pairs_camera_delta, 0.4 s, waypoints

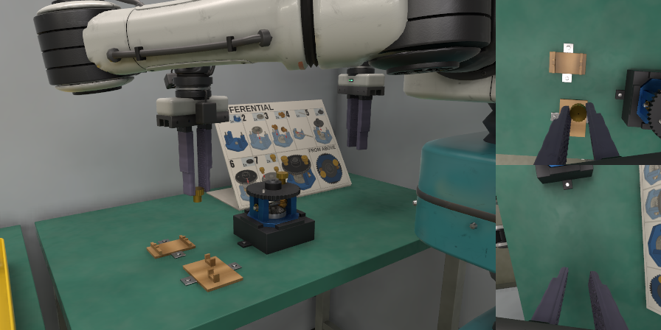R 268 -54 960, 1 97 23, -29 -21 93, 32. L -96 40 734, 1 97 22, 70 -16 69, 24. Base. Camera 351, -1 -97 -23

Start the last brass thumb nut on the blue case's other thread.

R: position x=+0 y=+0 z=+0 | L: position x=+85 y=-45 z=+27 rotation rx=-0.2 ry=-15.3 rz=-4.0 grip=-24 | base forward=+0 left=+0 turn_left=+0.0
